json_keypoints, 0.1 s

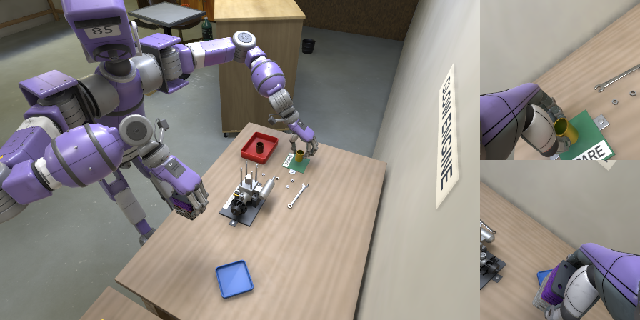R 484 -136 226, 0 -1 -100, 98 17 -1, 50, tips 16 13 124, 21 79 125, 4 79 126, -12 79 122. L 534 387 53, 0 0 -100, -98 -17 0, 30, tips 14 -29 124, 22 -68 127, 4 -80 125, -12 -80 122. Base. Camera 876 -425 796, -46 58 -68, 79 61 -1
{"right": {"points": [484.9, -135.1, 346.4, 449.7, -142.1, 226.6, 519.0, -129.8, 226.2], "thumb": [15.5, 13.4, 124.3], "index": [21.0, 78.5, 125.4], "middle": [4.2, 79.1, 125.8], "ring": [-12.2, 79.1, 122.0]}, "left": {"points": [533.7, 386.4, 172.5, 509.1, 382.3, 52.5, 558.6, 391.1, 52.5], "thumb": [14.3, -28.6, 124.0], "index": [22.1, -68.2, 126.8], "middle": [4.0, -79.6, 125.3], "ring": [-12.0, -80.4, 121.6]}, "base": [0.0, 0.0, 0.000]}

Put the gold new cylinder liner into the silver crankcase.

{"right": {"points": [484.5, -135.2, 347.8, 456.7, -140.9, 227.9, 511.3, -131.2, 227.6], "thumb": [15.9, 40.3, 118.4], "index": [20.1, 63.2, 122.2], "middle": [4.7, 72.1, 124.1], "ring": [-12.0, 75.4, 121.5]}, "left": {"points": [531.5, 369.9, 201.2, 514.4, 367.1, 81.1, 549.1, 373.2, 81.2], "thumb": [16.7, -41.2, 120.6], "index": [21.1, -57.9, 124.4], "middle": [4.0, -80.1, 125.2], "ring": [-12.0, -81.1, 121.6]}, "base": [0.0, 0.2, 0.000]}
